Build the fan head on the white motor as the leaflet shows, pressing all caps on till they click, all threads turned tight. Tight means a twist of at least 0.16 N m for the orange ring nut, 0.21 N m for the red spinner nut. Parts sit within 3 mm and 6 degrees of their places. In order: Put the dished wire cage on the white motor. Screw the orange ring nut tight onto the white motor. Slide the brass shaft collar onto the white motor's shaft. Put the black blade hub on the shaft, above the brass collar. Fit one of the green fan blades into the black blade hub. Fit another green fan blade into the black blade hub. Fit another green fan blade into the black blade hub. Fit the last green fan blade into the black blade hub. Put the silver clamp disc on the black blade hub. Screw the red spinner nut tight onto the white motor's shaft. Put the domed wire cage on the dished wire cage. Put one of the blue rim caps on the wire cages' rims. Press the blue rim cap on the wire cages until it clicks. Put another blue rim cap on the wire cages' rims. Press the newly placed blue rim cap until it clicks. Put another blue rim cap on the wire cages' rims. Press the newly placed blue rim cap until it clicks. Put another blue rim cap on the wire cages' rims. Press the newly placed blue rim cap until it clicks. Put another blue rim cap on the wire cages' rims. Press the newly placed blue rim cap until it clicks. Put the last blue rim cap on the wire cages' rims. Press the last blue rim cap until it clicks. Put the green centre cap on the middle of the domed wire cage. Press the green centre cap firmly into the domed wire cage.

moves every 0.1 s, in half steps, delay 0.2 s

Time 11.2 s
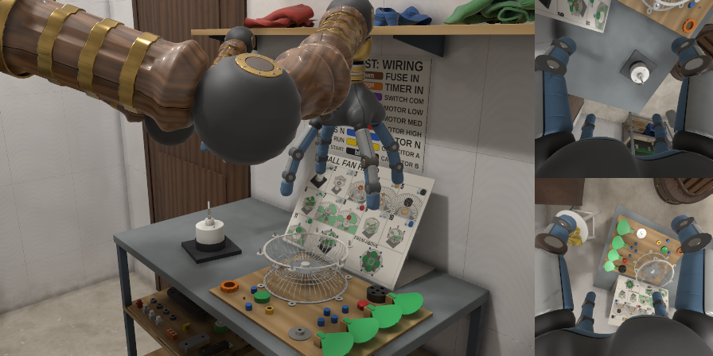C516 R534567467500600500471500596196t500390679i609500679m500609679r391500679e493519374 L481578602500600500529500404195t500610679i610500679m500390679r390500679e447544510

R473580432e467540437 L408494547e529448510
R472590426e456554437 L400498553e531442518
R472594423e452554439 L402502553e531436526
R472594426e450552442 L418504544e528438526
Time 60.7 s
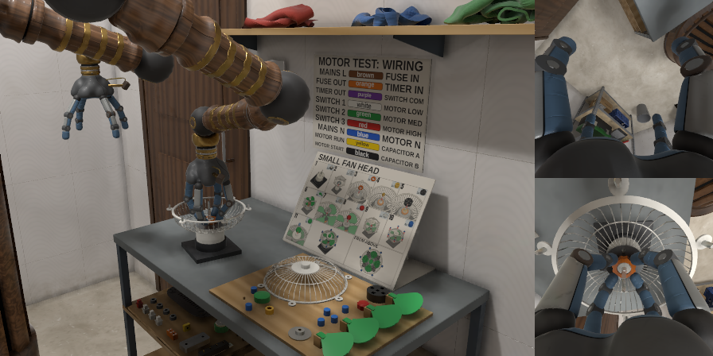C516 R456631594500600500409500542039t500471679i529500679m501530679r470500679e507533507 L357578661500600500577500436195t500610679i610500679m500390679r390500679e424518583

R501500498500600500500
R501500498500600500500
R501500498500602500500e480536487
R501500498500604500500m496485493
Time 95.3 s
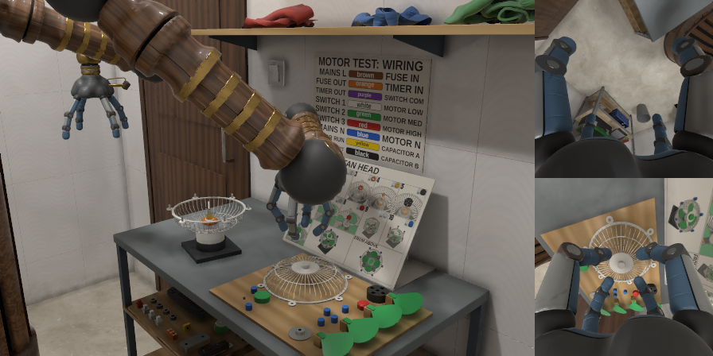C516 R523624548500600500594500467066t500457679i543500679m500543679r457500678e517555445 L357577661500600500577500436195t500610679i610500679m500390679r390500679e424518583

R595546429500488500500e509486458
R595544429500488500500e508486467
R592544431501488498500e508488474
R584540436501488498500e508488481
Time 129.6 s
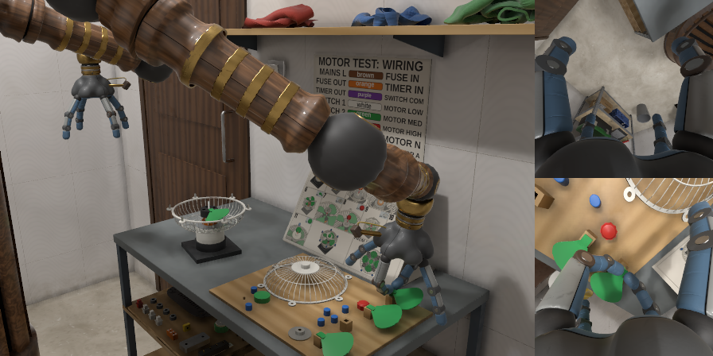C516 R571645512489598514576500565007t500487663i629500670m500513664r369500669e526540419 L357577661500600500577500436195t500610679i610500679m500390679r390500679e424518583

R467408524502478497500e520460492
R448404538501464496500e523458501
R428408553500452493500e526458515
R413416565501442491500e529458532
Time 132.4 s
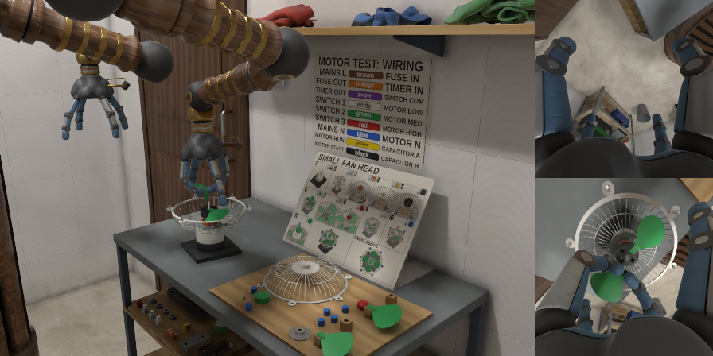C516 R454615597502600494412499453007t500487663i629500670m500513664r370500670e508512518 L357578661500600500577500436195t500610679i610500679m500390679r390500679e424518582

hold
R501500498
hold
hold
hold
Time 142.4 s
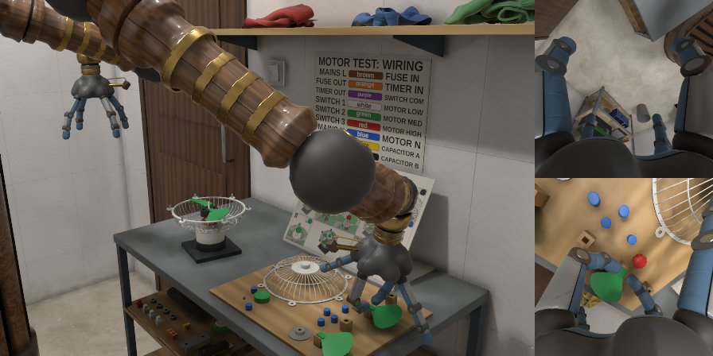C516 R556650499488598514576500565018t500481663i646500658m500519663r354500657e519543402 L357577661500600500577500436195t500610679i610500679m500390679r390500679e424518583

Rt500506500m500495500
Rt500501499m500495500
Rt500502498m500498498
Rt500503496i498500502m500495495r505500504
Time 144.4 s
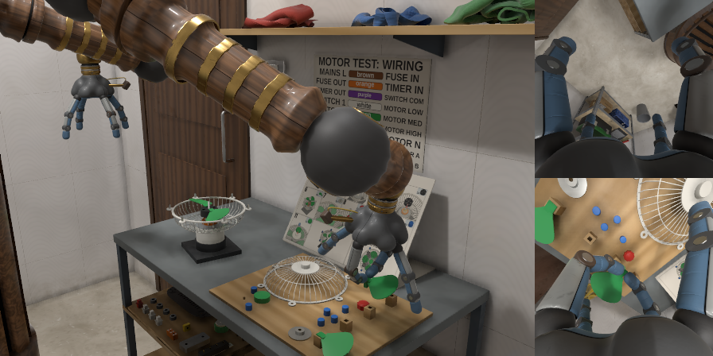C516 R552631502489599513573499569007t500487664i629500670m500513663r371500670e523535399 L357577661500600500577500436195t500610679i610500679m500390679r390500679e424518583

R416436586498466499500e541474575
R412456588498466499500e535484588
R412474588498466499500e529492597
R413488587498466499500e522500604
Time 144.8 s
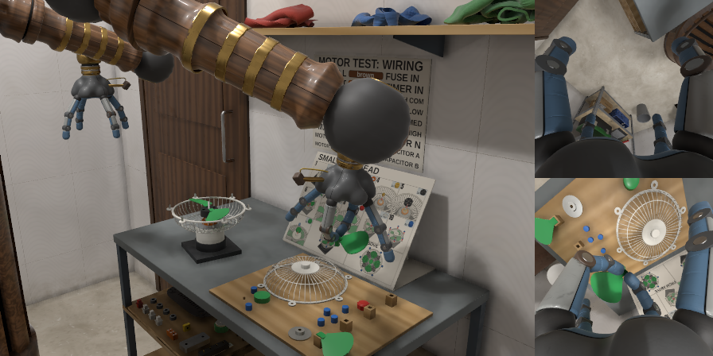C516 R536614519489599509556498583007t500487664i629500670m500513663r371500670e531527409 L357577661500600500577500436195t500610679i610500679m500390679r390500679e424518583

R412494588500466500500e516504609
R414498589500466500500e509504612
R415498588500466500500e503502615
R413498587500466500500e496500618
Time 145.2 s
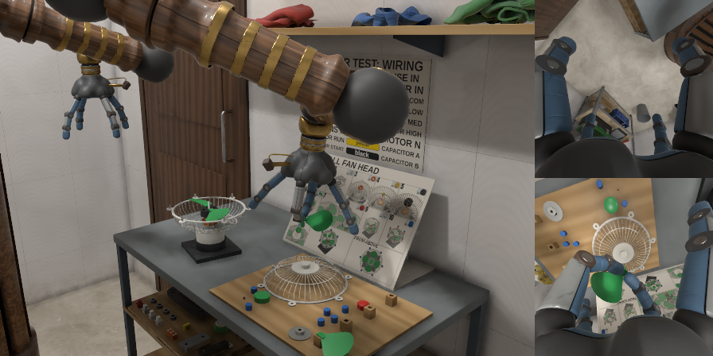C516 R517610537488599505532499595007t500487664i629500670m500513663r371500670e536526431 L357577661500600500577500436195t500610679i610500679m500390679r390500679e424518583

R413498587500466500500e491500619
R416498586501466498500e482500620
R416498586500466500500e476496619
R415498585500466500500e468496620
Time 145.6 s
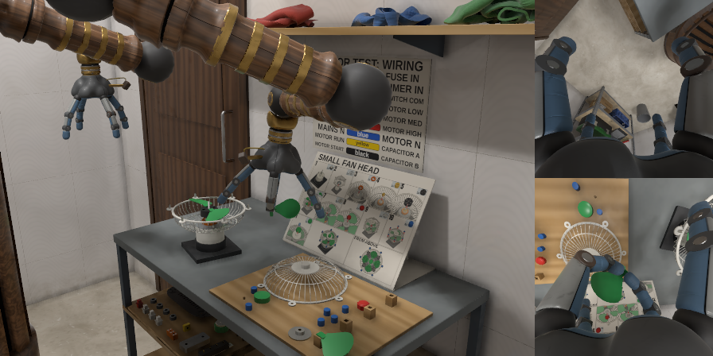C516 R499611556487599500507500600007t500487664i629500670m500513663r371500670e535526456 L357578661500600500577500436195t500610679i610500679m500390679r390500679e424518582

R415500585502466501500e460496618
R416502586502466501500e451498614
R420508581501468503500e444500609
R423518576501470503500t500504496m500496497e438504600
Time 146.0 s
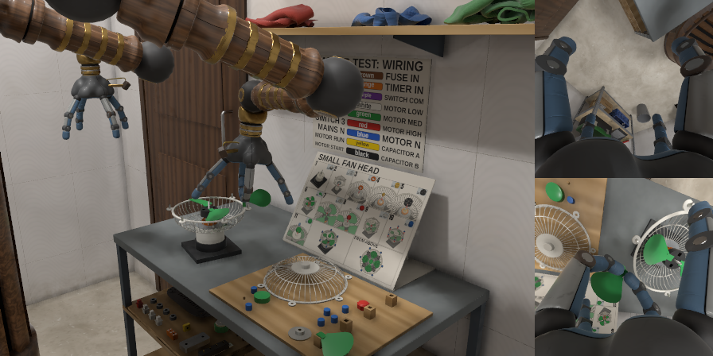C516 R480611575487599496480501598007t500487664i629500670m500513663r371500670e528525482 L357578661500600500577500436195t500610679i610500679m500390679r390500679e424518582

R438524564502474501500e443504582
R452526547502480501500e449506562
R471520529504488501500
R486512514504494501500
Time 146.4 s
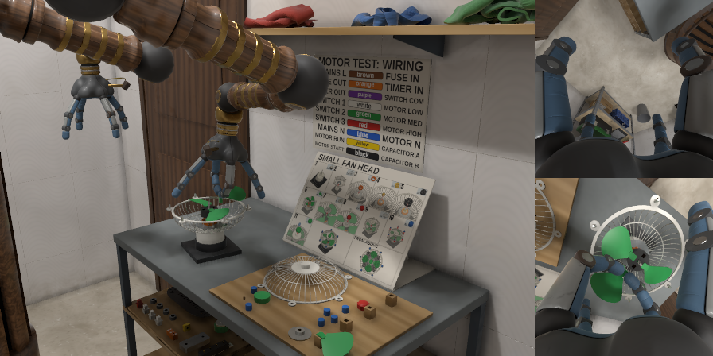C516 R463615592487599492458502591007t500487664i629500670m500514663r371500670e515525504 L357578661500600500577500436195t500610679i610500679m500390679r390500679e424518582

R496506502
hold
hold
hold
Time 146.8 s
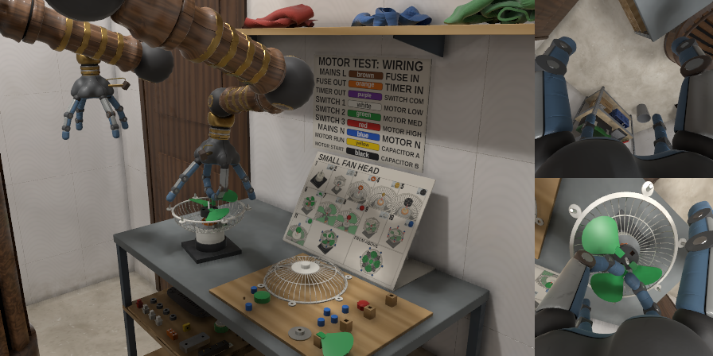C516 R459618597487599492452501588007t500488663i629500670m500514664r371500670e510526509 L357578661500600500577500436195t500610679i610500679m500390679r390500679e424518582

R499498497
Rt500503498
R501498496
R502498494
hold
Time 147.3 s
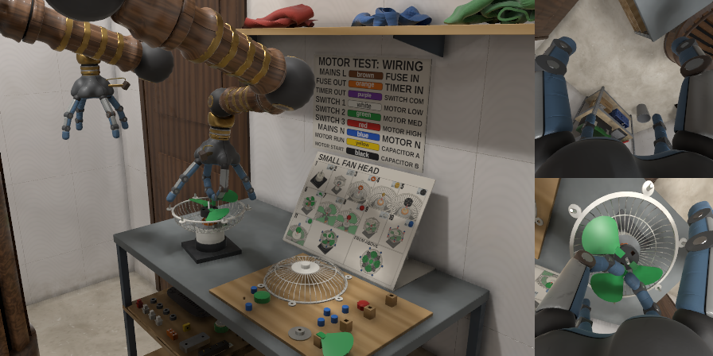C516 R459618597487599492453500588007t500488663i629500670m500514664r371500670e510526508 L357578661500600500577500436195t500610679i610500679m500390679r390500679e424518583

hold
hold
R501498496503502502500
R502500494504502505500
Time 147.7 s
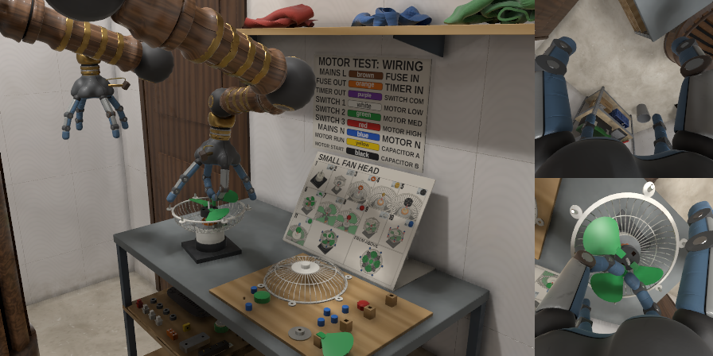C516 R459618596487599493453500588007t500488663i629500670m500514664r371500670e510526508 L357578661500600500577500436195t500610679i610500679m500390679r390500679e424518583

R502500494506502506500
R503498495506504506500
R503498495504502505500
Rt500502499m499494496
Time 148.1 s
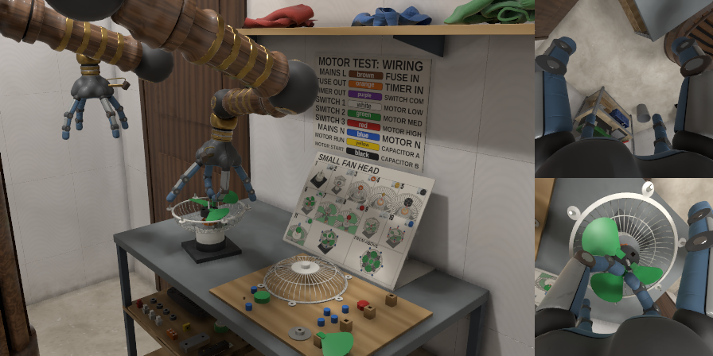C516 R459618596483599496454496589007t500488663i629500670m500514664r371500670e512528505 L357578661500600500577500436195t500610679i610500679m500390679r390500679e424518583

hold
hold
hold
R498500499
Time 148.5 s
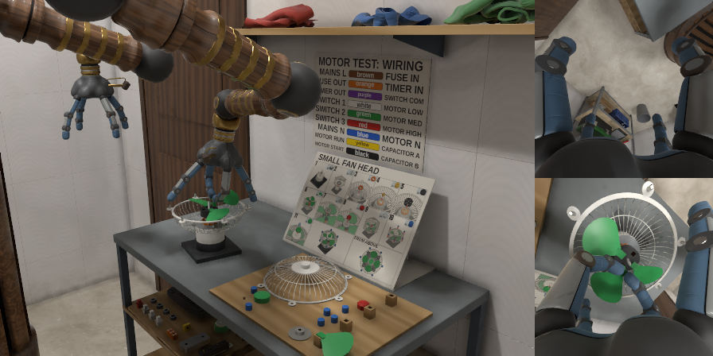C516 R460618596482598497455494589007t500487664i629500670m500513663r371500670e513528503 L357578661500600500577500436195t500610679i610500679m500390679r390500679e424518583

R498502499498502499500
R499504497
R499504497500500500500
R499506497
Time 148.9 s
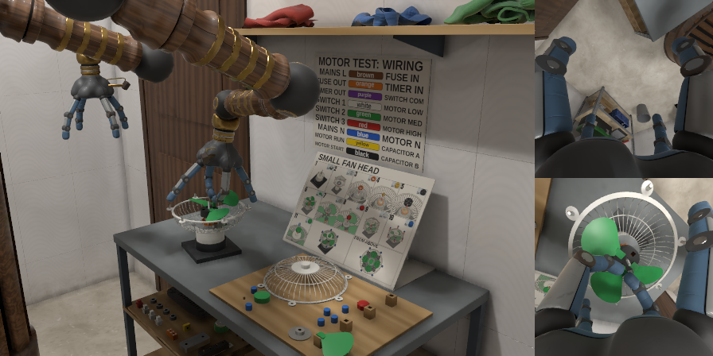C516 R459619596482598496455495589007t500487664i629500670m500513663r371500670e512529504 L357578661500600500577500436195t500610679i610500679m500390679r390500679e424518583

R499506497
R499508497
R499510497
R499498497t500504497m500497498
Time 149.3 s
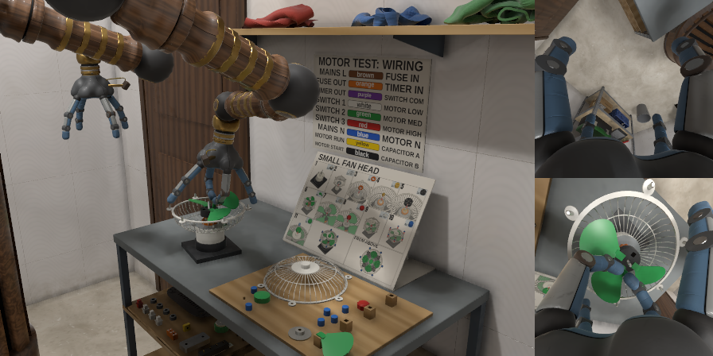C516 R460620596482598496455495589007t500486665i629500670m500513662r371500670e512529504 L357578661500600500577500436195t500610679i610500679m500390679r390500679e424518583

R497496498
hold
hold
hold
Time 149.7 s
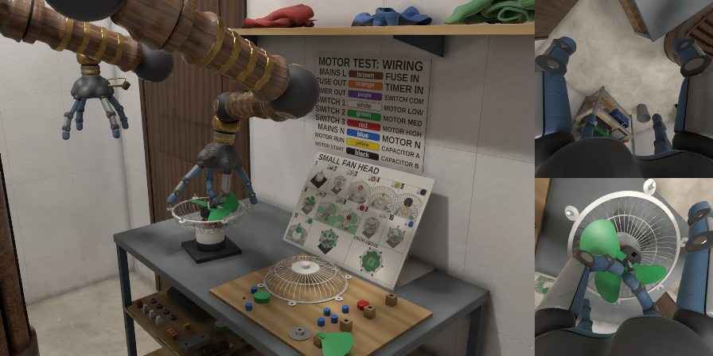C516 R460620596482598496455495589006t500486664i629500670m500512662r371500670e512529504 L357578661500600500577500436195t500610679i610500679m500390679r390500679e424518582

hold
R499496497
R499494497
R499490497t500505497m501498500
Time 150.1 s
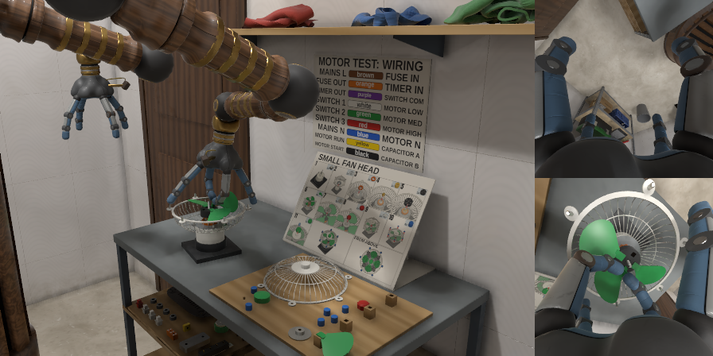C516 R459620596482598496455495589006t500486664i629500670m500512662r371500670e512530504 L357578661500600500577500436195t500610679i610500679m500390679r390500679e424518583

R499488497
R499490497
R499492497
hold
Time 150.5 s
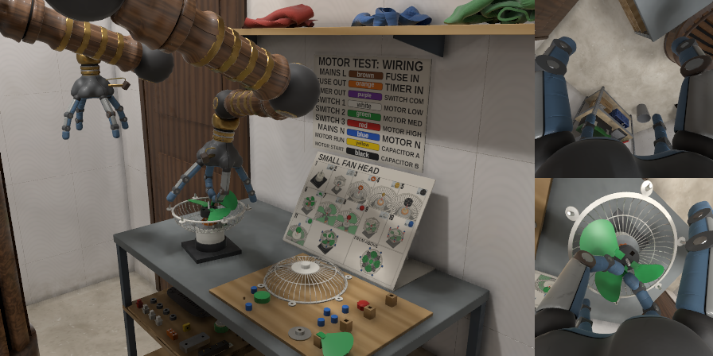C516 R459618596482598496455495589007t500487665i629500670m500513663r371500670e512529504 L357578661500600500577500436195t500610679i610500679m500390679r390500679e424518583

hold
hold
R499498497497498498500
R499498497493496493500
R499500502486492488500
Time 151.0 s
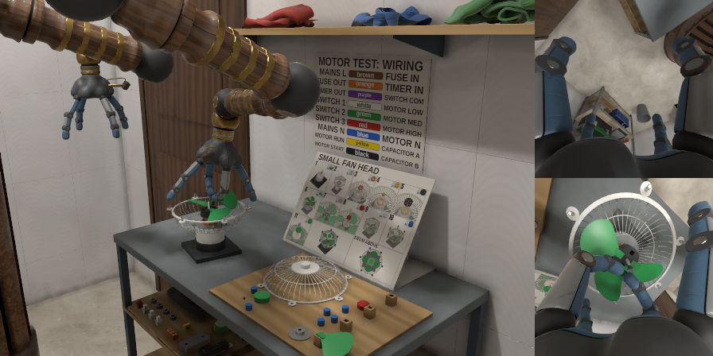C516 R459618596482598496455495589007t500487665i629500670m500513663r371500670e512529504 L357578661500600500577500436195t500610679i610500679m500390679r390500679e424518583

R498502503479490484500
R498500503477488480500
R498498503479488481500
R499496502483492486500
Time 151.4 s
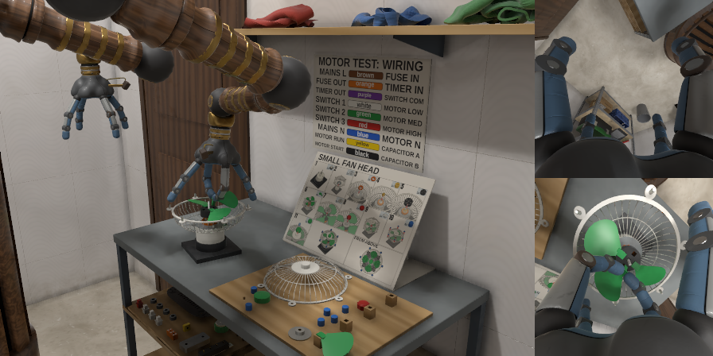C516 R460618596490598486451508587007t500487665i629500670m500513663r371500670e507525512 L357578661500600500577500436195t500610679i610500679m500390679r390500679e424518582

R498498499489494491500
hold
hold
hold
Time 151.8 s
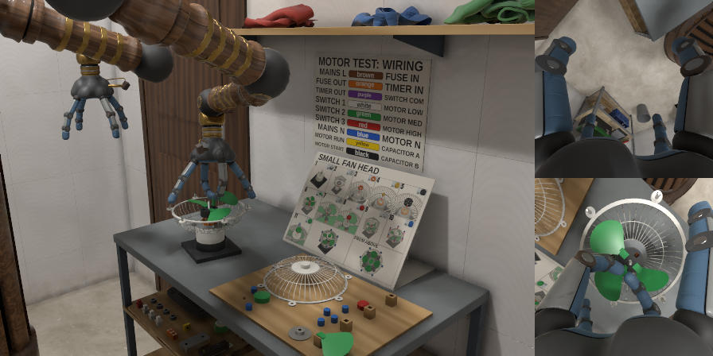C516 R460618597502596473446524581007t500487665i629500670m500513663r371500670e497522522 L357578661500600500577500436195t500610679i610500679m500390679r390500679e424518582

hold
hold
R499500497
R501502496502500501500
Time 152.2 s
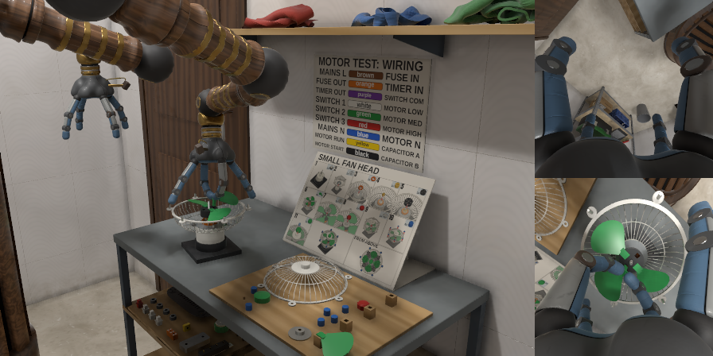C516 R460618597503596473446524581007t500487665i629500670m500513663r371500670e497522523 L357578661500600500577500436195t500610679i610500679m500390679r390500679e424518582

R501502496
R501502496502500501500
R499504497
R499504497e494498506
